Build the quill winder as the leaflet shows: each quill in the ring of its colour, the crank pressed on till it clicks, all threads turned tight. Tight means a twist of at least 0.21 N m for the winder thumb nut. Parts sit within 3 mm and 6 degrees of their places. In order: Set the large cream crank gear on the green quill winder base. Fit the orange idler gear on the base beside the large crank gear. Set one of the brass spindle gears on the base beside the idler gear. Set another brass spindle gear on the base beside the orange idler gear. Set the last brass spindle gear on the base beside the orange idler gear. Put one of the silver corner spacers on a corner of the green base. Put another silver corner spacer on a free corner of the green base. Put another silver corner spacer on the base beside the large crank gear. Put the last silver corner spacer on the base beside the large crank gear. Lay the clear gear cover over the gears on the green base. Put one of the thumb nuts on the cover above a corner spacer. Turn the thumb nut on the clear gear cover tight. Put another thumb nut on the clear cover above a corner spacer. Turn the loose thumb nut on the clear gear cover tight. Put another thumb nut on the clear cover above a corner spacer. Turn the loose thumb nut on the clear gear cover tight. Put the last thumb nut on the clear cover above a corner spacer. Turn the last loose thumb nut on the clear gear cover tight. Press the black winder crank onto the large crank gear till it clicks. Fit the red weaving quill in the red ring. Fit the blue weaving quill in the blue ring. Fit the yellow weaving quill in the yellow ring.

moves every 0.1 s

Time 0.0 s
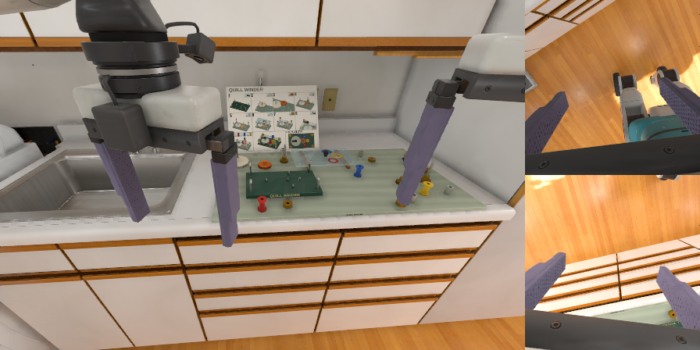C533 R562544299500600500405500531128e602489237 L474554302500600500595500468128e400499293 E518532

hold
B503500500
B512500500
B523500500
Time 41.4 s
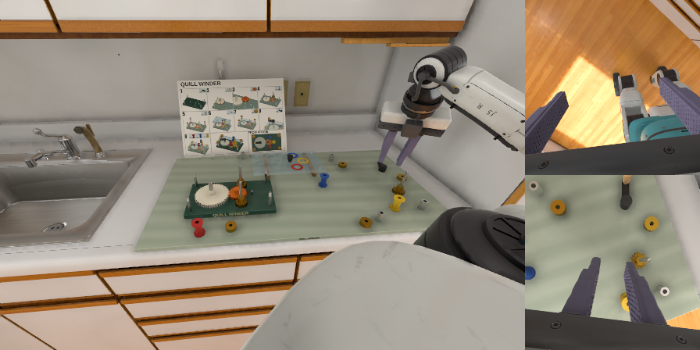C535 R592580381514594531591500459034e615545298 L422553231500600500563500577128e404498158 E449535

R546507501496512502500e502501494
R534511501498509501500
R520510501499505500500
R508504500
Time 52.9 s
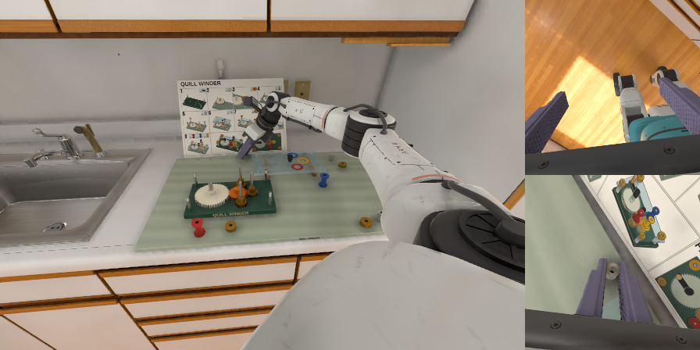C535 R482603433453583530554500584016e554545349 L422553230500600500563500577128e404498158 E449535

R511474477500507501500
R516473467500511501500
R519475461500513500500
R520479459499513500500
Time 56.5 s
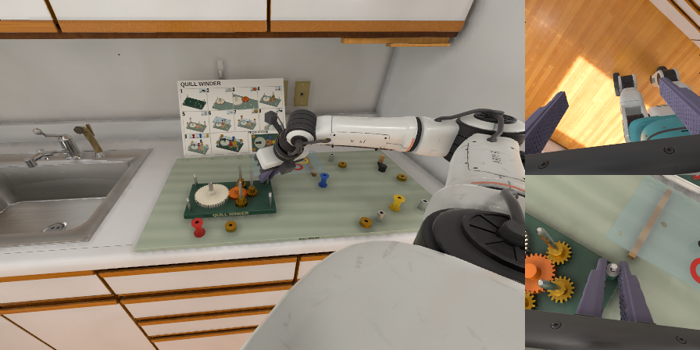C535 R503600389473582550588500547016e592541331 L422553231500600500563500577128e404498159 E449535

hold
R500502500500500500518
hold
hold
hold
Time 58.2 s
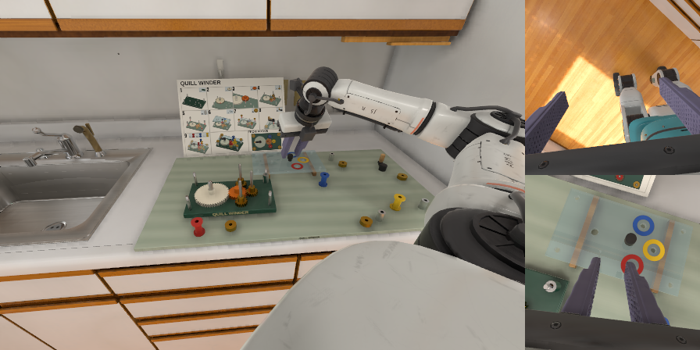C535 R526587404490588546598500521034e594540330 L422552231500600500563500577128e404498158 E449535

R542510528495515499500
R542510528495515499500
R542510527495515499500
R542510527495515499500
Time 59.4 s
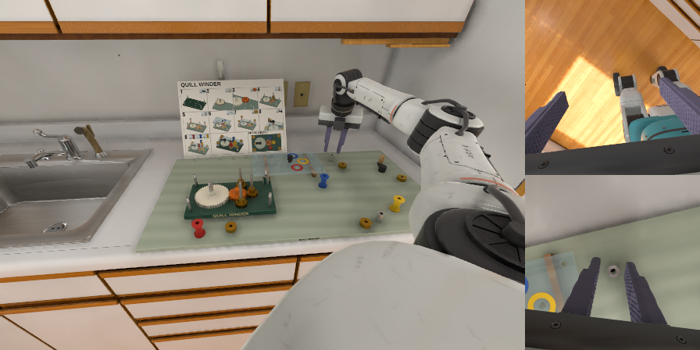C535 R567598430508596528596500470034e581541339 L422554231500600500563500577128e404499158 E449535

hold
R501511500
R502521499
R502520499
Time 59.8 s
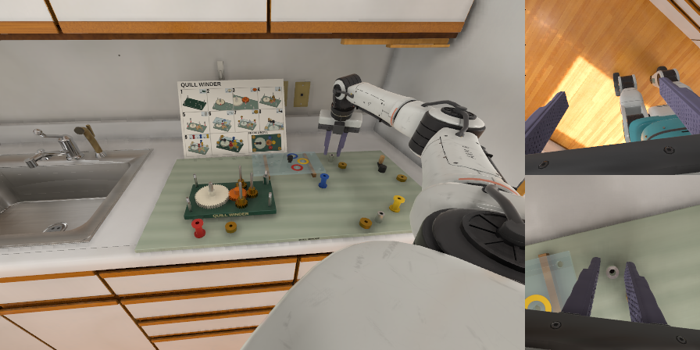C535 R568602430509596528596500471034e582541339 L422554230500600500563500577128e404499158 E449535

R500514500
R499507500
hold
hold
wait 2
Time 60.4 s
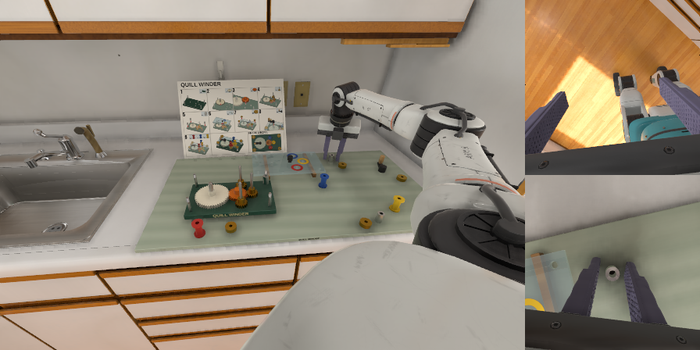C535 R568606430509596528596500471034e582542338 L422554230500600500563500577128e404499158 E449535

R500500500500500500466
hold
hold
hold
hold
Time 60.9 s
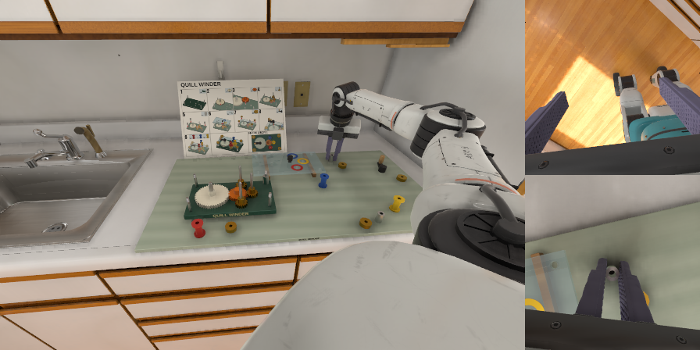C535 R568606430509596528596500470017e582542338 L422554230500600500563500577128e404499158 E449535

hold
R499498499
R496489496500499500500
R491479490501497500500
R481476478501493500500
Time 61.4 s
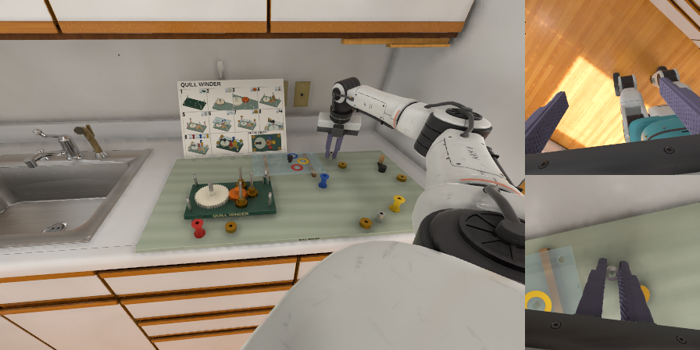C535 R566602428508595529596500473017e585541337 L422554230500600500563500577128e404499158 E449535

R472478468501490500500
R467482463501488500500
R464485461500487500500
R464487460499487500500
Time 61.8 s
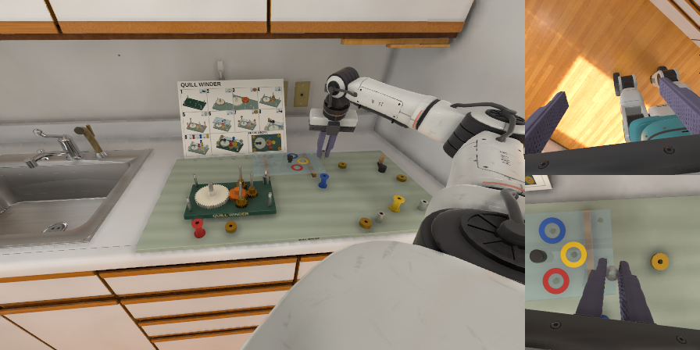C535 R552593413503594533599500490017e593539330 L422554230500600500563500577128e404499159 E449535

R463488461499487500500
R463490461499486500500
R463491460499486500500
R462492459499486501500e500502501
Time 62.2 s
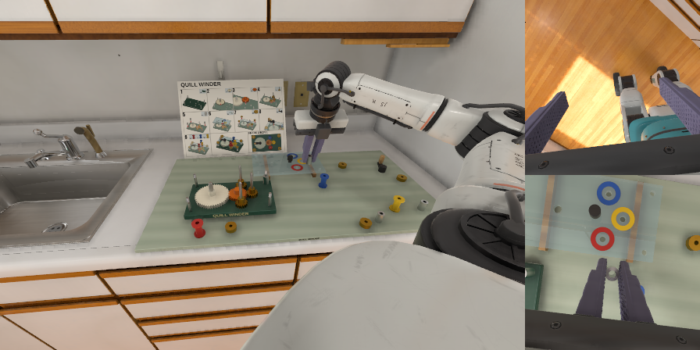C535 R536588396497594533599499510017e596539328 L422554230500600500563500577128e404499158 E449535

R462493459499486501500e497503504
R462495459498486500500
R462497459498486500500
R462499459498486500500
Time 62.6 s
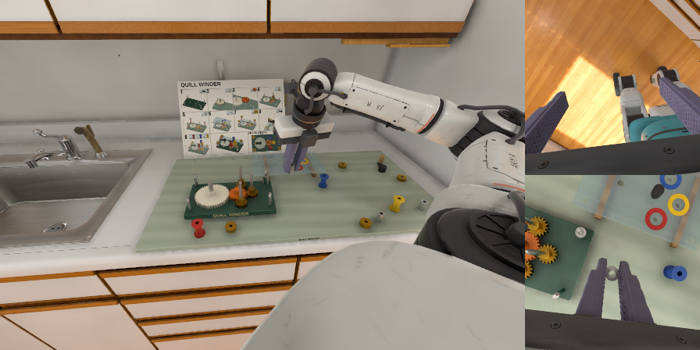C535 R519585378490595531595500531017e594539330 L422554231500600500563500577128e404499158 E449535

R464501460498487500500
R471503466498489500500
R479505475498492499500
R489504488
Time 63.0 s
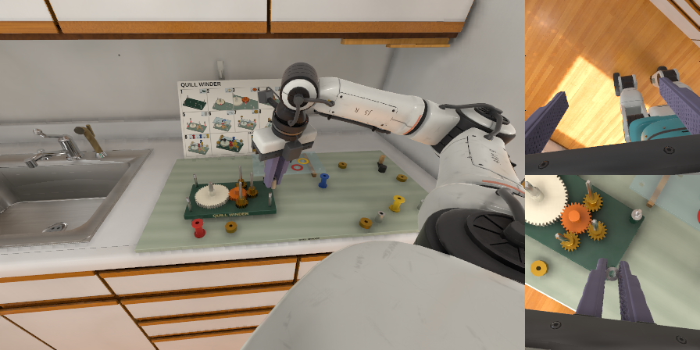C535 R506586363487595527589500546017e588540335 L422554231500600500563500577128e404499159 E449535

R496503497499499500500
R500502500
hold
hold
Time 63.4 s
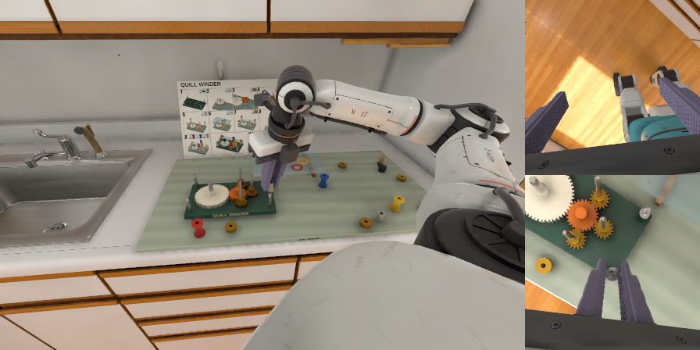C535 R505587362486596526588500547017e587540335 L422554230500600500563500577128e404499158 E449535

hold
R500503500
R500506500
R500507500
R500507500499500500500
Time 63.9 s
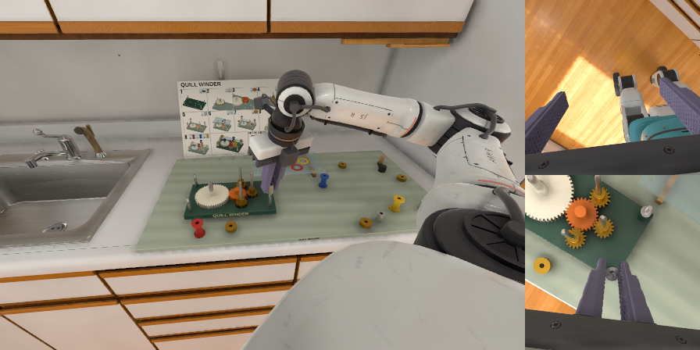C535 R505589362486596526588500547017e588540335 L422554230500600500563500577128e404499158 E449535

R500508501497500499500
R499507501496500498500
R499506500497500498500
R500506500
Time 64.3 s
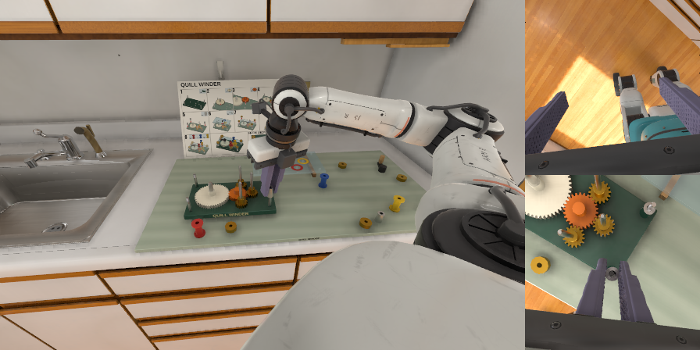C535 R505592362488597522588500547017e586540336 L422554230500600500563500577128e404499158 E449535

R500506501501500500500
R500505500501500501500
R500503500501500501500
hold
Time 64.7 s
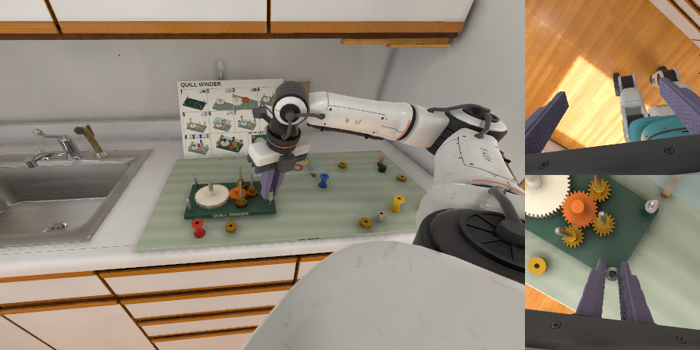C535 R505594362488597523588500547017e587540335 L422554230500600500563500577128e404499158 E449535

hold
R500505500501500501500
R500510500503500501500
R500513500503500501500
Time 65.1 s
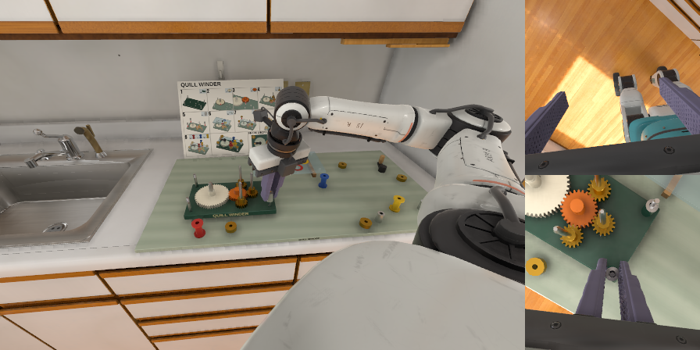C535 R505597362487596525588500547017e588540335 L422554230500600500563500577128e404499158 E449535

R500513499
R500512499
R500510500
R500505500
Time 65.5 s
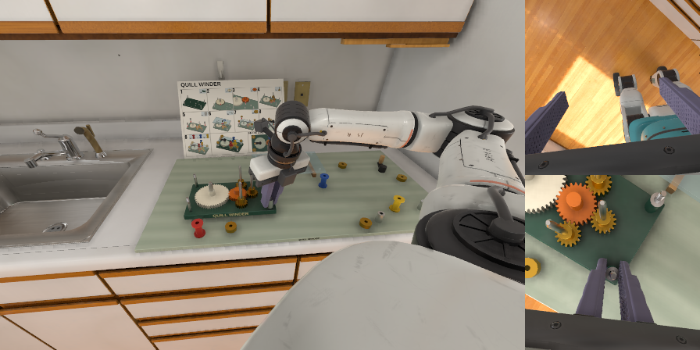C535 R505602362486596526588500547017e589540334 L422554231500600500563500577128e404499158 E449535

hold
R500502500500500500500
hold
R500502500500500500517
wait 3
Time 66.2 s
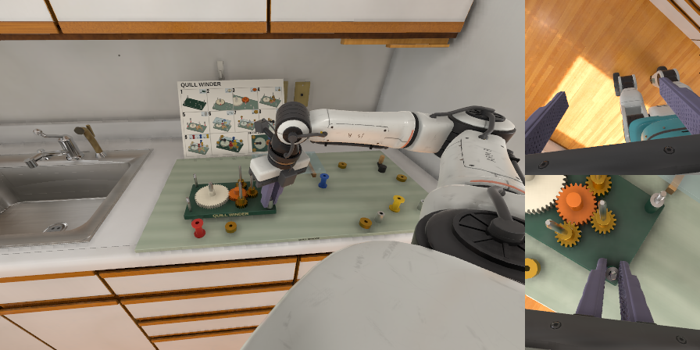C535 R505602362486595526588500547017e589540334 L422554231500600500563500577128e404499159 E449535

hold
hold
R500498500
R501488500
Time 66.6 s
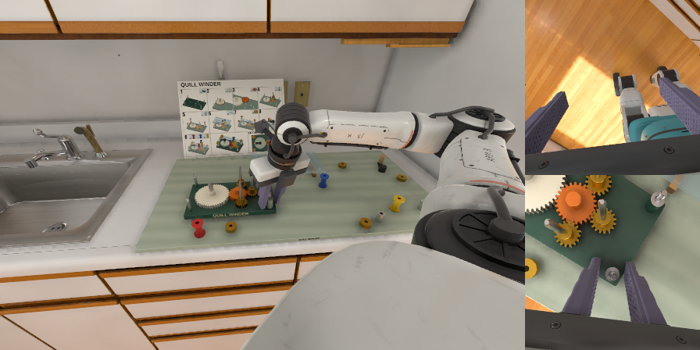C535 R505602362486596526588500547034e589540334 L422554230500600500563500577128e404499158 E449535

R502476500
R506464500500502500500
R513459501500506500500
R526472502501511500500
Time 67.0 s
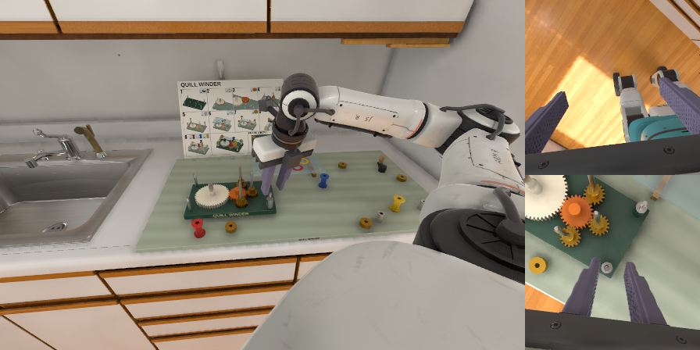C535 R508588362487595527590500543034e590539333 L422554230500600500563500577128e404499158 E449535

R538490503501515500500e524501480
R544501503501517501500e529502474
R546505503500517500500e529502471
R546507503500517500500e525500470
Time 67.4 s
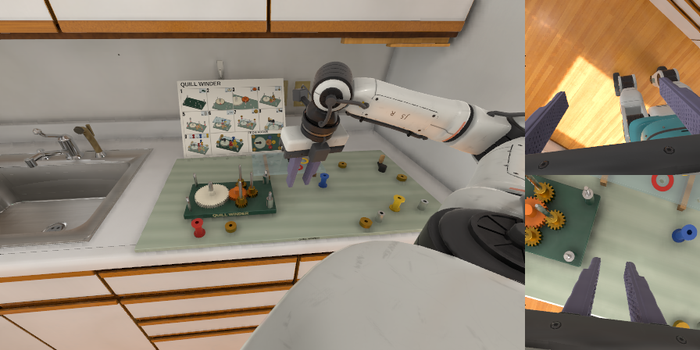C535 R527586364493595531598501520034e601540322 L422553231500600500563500577128e404498158 E449535

R547508503499517499500e523501470
R548507503499517499500e520501470
R548506502499518499500e519502470
R546507500498518500500
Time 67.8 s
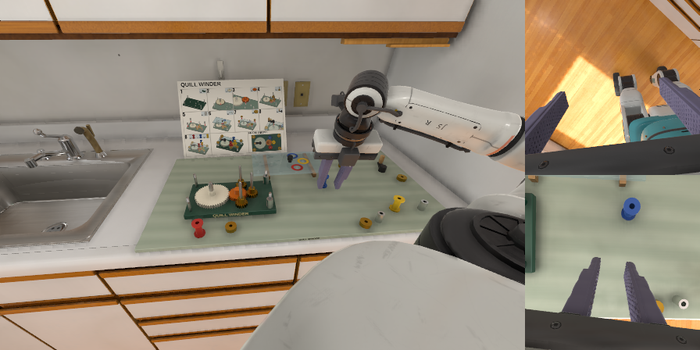C535 R548589364502595530600500493034e611540308 L422554230500600500563500577128e404499158 E449535

R544508497498517500500
R542509492499517500500
R540510487500517499500
R537511482500517499500e510503468
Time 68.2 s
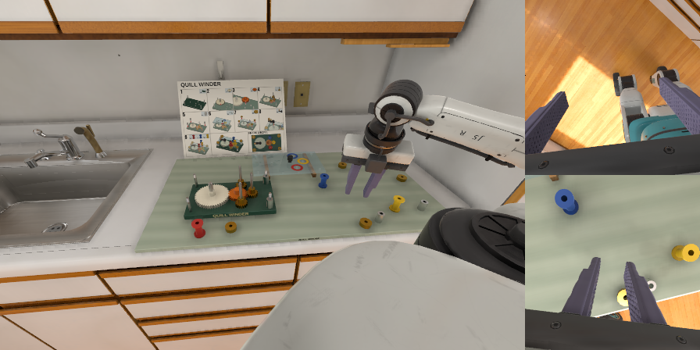C535 R566593361509596527595500468034e616540294 L422554230500600500563500577128e404499158 E449535

R533511479501517499500e508504467
R526510481501514499500e507502471
R518508485500510500500e503502478
R510504492500506500500
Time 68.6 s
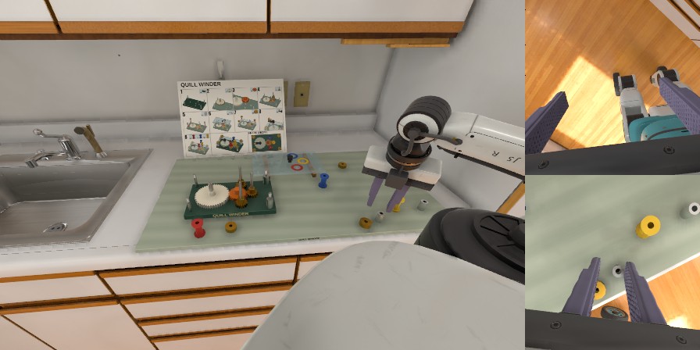C535 R578598353515596526586501448034e619541281 L422554231500600500563500577128e404499159 E449535

hold
hold
R499500500
R500502500
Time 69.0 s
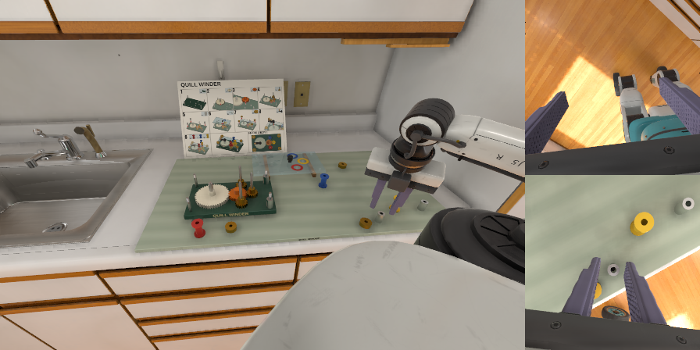C535 R579598352516595525585500447034e619541280 L422554230500600500563500577128e404499158 E449535

R501511500
R502520500
R502519501
R501513500
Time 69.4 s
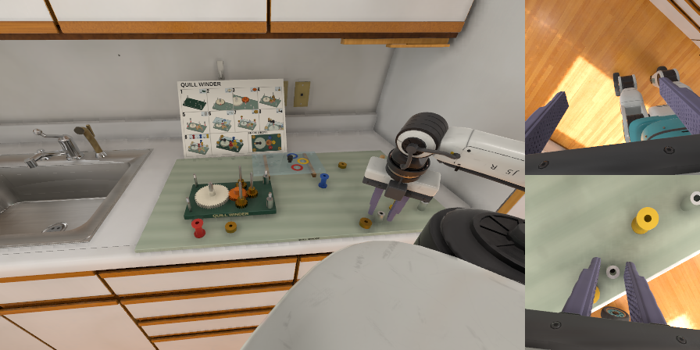C535 R580604352516596525585500447034e619542279 L422554230500600500563500577128e404499158 E449535

R500507500
R500502500
hold
hold
R500500500500500500466
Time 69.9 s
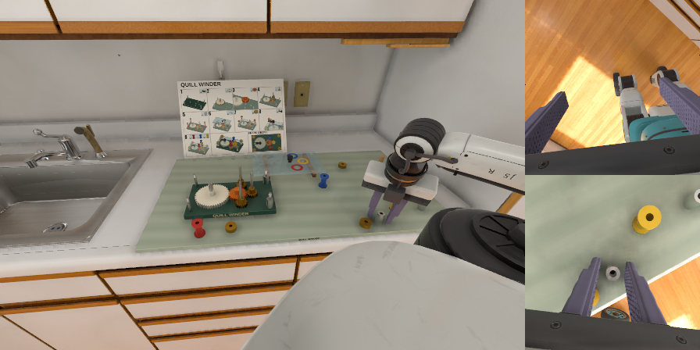C535 R580606352516596525585500447034e619542279 L422554230500600500563500577128e404499158 E449535

hold
R501500500
hold
hold
hold
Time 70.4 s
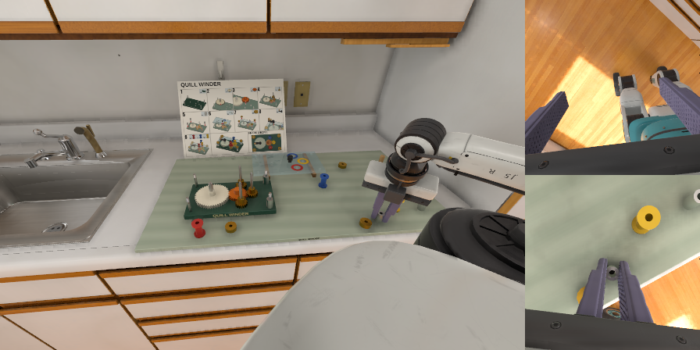C535 R580606352516596525585500447016e619542279 L422554230500600500563500577128e404499158 E449535

R498498501
R492492506501498499500
R483487513502495499500e496501522
R471485523503492499500e493501536
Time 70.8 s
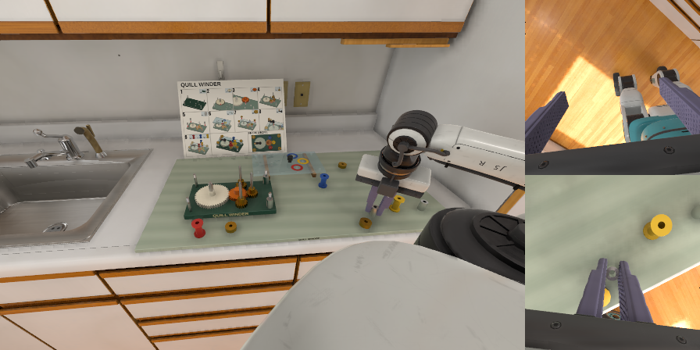C535 R576603355516595527586500450016e619542284 L422554231500600500563500577128e404499158 E449535

R462486531503490498500e489499548
R458488533504489498500e484497550
R456489533505488498500e482498546
R455489531504487499500e479500545
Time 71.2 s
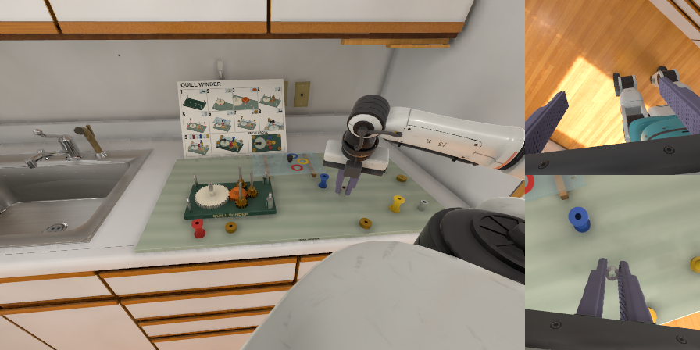C535 R556597371513593535594499467016e612541305 L422554231500600500563500577128e404499158 E449535

R454488529503487500500
R453487527503487500500
R452487524503487500500
R451487522502486500500
